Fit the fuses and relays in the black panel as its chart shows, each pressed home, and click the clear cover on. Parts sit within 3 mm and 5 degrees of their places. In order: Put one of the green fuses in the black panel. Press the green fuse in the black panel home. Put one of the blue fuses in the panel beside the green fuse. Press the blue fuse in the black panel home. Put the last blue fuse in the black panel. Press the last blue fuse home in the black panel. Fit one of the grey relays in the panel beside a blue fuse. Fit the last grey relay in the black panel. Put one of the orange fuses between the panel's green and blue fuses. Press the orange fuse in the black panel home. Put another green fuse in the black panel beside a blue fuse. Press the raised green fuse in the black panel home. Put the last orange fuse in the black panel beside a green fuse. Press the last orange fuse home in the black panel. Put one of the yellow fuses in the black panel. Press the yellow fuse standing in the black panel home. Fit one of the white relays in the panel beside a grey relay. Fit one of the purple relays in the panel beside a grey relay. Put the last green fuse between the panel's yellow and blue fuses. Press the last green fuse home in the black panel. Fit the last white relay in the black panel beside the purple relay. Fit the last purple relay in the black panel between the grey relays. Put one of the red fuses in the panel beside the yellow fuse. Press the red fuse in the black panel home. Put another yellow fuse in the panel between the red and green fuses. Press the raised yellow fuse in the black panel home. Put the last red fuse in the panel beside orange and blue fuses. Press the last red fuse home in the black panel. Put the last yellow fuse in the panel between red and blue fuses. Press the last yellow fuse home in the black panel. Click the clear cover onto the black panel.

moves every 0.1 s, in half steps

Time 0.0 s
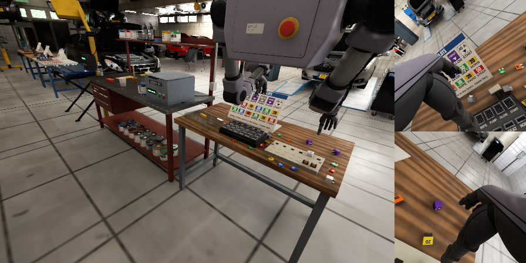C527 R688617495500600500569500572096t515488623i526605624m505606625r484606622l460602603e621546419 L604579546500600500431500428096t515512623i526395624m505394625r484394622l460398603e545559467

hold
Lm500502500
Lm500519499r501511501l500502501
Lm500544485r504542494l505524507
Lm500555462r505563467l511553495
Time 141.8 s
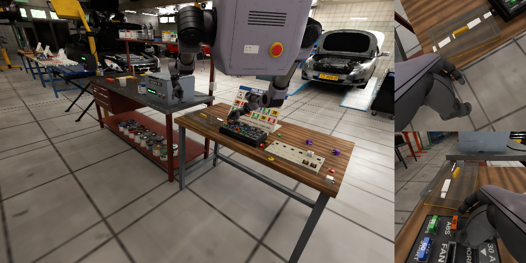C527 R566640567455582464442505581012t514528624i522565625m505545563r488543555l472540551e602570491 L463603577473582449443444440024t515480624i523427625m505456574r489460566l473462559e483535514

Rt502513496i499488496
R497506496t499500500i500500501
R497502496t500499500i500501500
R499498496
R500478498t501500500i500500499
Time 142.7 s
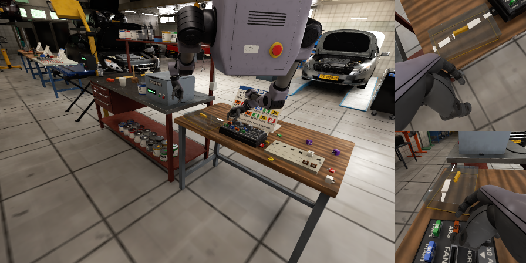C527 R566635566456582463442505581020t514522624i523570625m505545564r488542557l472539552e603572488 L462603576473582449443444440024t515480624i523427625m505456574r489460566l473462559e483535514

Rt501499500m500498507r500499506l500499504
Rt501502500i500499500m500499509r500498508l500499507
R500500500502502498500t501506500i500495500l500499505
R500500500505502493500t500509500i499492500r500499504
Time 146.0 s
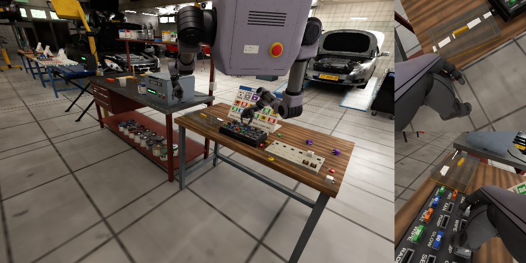C527 R593631550480593471434509574023t515519624i523573625m505544574r489540566l473538560e621575467 L462603577473582449443444440024t515480624i523427625m505456574r489460566l473462559e483535514

R617506433498478502500
R617506433500480502500
R615508433500484502500
R617510431502484502500
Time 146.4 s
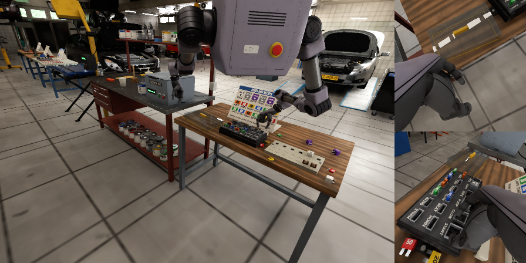C527 R619633535484593468423508563023t515520624i523573625m505544574r489540566l473538560e647565459 L462603577473582449443444440024t515480624i523427625m505456574r489460566l473462559e483535514

R615510433504484501500
R614510433504486501500
R615510431506488501500
R615512431508488500500
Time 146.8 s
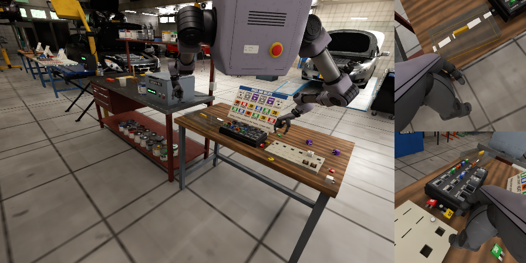C527 R644635520487595471417505555023t515520624i523573625m505544574r489540566l473538560e666549453 L462603577473582449443444440024t515480624i523427625m505456574r489460566l473462559e483535514

R612514434510488498500
R615514431511488496500
R613516432513488495500
R608518435515490495500
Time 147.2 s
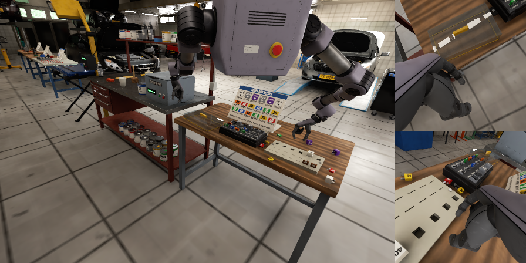C527 R670638505491597478412502548023t515520624i523573625m505544574r489540566l473538560e675537452 L463603576473582449443444440024t515480624i523427625m505456574r489460566l473462559e483535514

R588518447511492496500
R558516462507492497500
R529512482
R509506494502498498500
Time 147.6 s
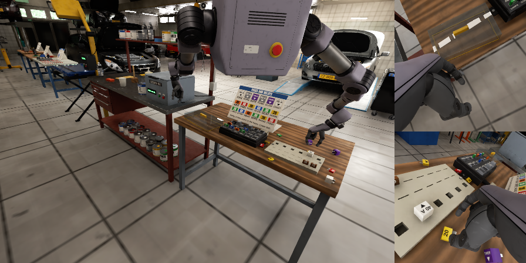C527 R684641497494599485410501544023t515520624i523573625m505544574r489540566l473538560e675537453 L462603576473582449443444440024t515480624i523427625m505456574r489460566l473462559e483535514

hold
hold
R502518498500502498500
R502538498
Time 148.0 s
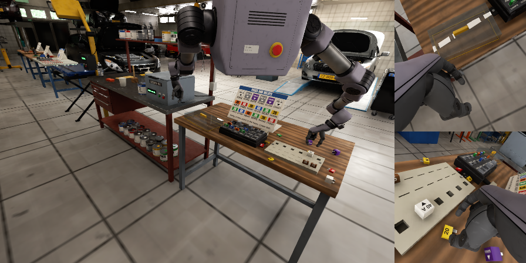C527 R684643497495599485410502544023t515520624i523573625m505544574r489540566l473538560e674538453 L463603577473582449443444440024t515480624i523427625m505456574r489460566l473462559e483535514

R500548498
R500544500
R500534500
R500524500
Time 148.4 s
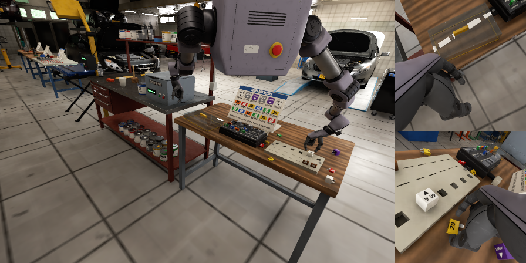C527 R684652496495599485410502544023t515520624i523573625m505544574r489540566l473538560e667548459 L462603577472582449443444440024t515480624i523427625m505456574r489460566l473462559e483535514

R500518500
R500514500
R500508500
hold
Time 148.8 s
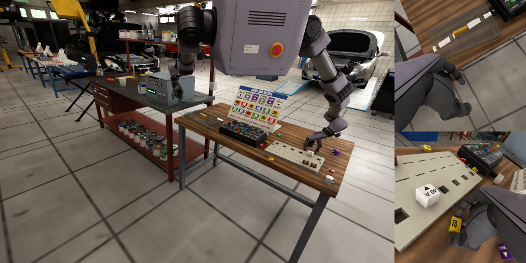C527 R684655496495599485410502544023t516520624i523573625m505544574r489540566l473538560e664550463 L463603576473582449443444440024t515480624i523427625m505456574r489460566l473462559e483535514

R498506498500500498500t500505500i500496500m500500499r500500499l500500499
Rt500509499i499491499m500500497r500500497l500500497
Rt500512498i499489498
Rt500511498i499488498m500500497r500500497l500500497
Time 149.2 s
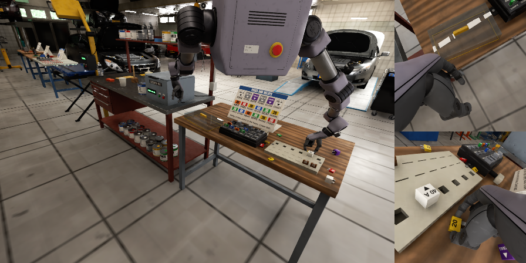C527 R684655496495599485410502544014t516527623i522567624m505544572r489540564l473538557e664550462 L462603577473582449443444440024t515480624i523427625m505456574r489460566l473462559e483535514

R500504498t501516496i499485496m500500497r500500497l500500498
Ri499485496m500500497r500500497l500500498
R500498498t502516495i499484495m500500497r500500497l500500498
R500490498t502517495i499483495m500500497r500500497l500500498
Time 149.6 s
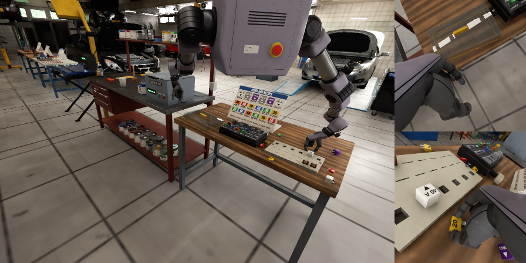C527 R684655496496599485410503544011t514528623i522566624m505544568r489540560l473538555e665550461 L462603577473582449443444440024t515480624i523427625m505456574r489460566l473462559e483535514

R500476500t503514496i499486496m500500497l500501498
R500468502498502498500t502507499i499492499m500500497r500501497l500501498
R501474504480514494500t503506499i500494499m500500497l500501498
R500484508465526486500i499492498
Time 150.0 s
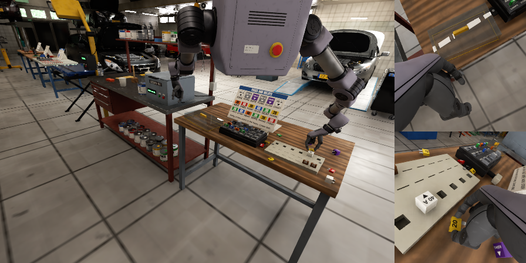C527 R684649496497598478413508548012t515528624i522566625m505544564r488541557l473539552e669545455 L463603576473582449443444440024t515480624i523427625m505456574r489460566l473462559e483535514

R500490512459534479500i499494498m500501498r500501499l500501499
R502494512456542474500t501506499r500502499
R502496512459548467500t501507498
R502496512463550464500t501508498i499493498
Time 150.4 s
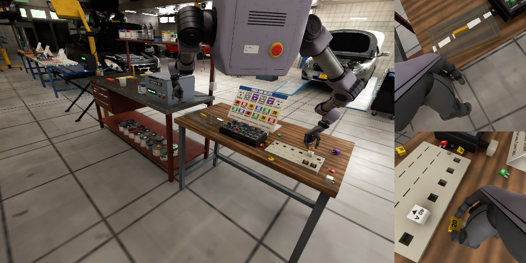C527 R685647498504586449435541564013t515527624i522566625m505545563r488543556l472540551e668546455 L462603577472582449443444440024t515480624i523427625m505456574r489460566l473462559e483535514

R502498508468552461500t501510498i499491498
R504500509473554456500t502512497i499488497
R503500507483558454500t502514497i499486496
R505498507491560453500t503515496i499485495
